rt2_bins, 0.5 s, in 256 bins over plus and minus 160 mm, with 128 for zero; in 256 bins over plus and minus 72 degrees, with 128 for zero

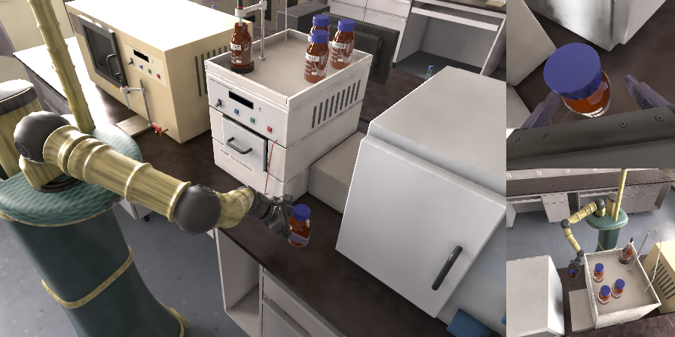R 502 434 77, 57 52 -64, 67 -74 0, 110. Camera 819 -251 951, -45 62 -65, 81 58 -1

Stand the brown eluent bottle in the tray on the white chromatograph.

0 129 130 122 132 124 131 100
